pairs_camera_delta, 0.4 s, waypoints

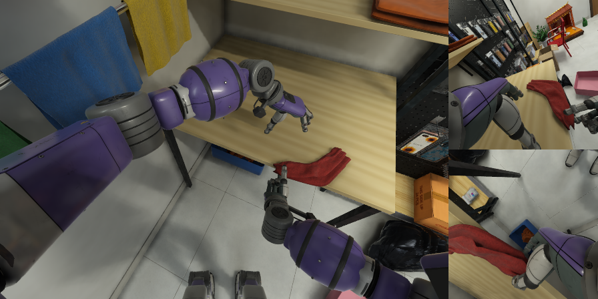R 196 81 664, 26 -82 50, 0 52 85, 31, tips 15 15 124, 15 78 126, 6 44 74, -10 40 66. L 190 -63 598, 9 53 85, -100 8 5, 96, tips 15 11 123, 21 -104 125, 4 -104 125, -12 -105 121. Base. Head 0 58. Camera 1402, 0 -53 -85

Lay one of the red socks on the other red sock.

R: position x=-2 y=+0 z=-4 rotation rx=+0.1 ry=+0.0 rz=-0.1 grip=-12 thumb thumb_x=+0 thumb_y=+8 thumb_z=+0 index index_x=+0 index_y=-9 index_z=+0 middle middle_x=+0 middle_y=+0 middle_z=+0 ring ring_x=+1 ring_y=+0 ring_z=+0 | L: position x=+0 y=+1 z=+0 rotation rx=+0.0 ry=+0.3 rz=+0.5 thumb thumb_x=-1 thumb_y=+1 thumb_z=+0 index index_x=+0 index_y=-1 index_z=-1 middle middle_x=+0 middle_y=+0 middle_z=+0 ring ring_x=+0 ring_y=+0 ring_z=+0 | base forward=+0 left=+0 turn_left=+0.0
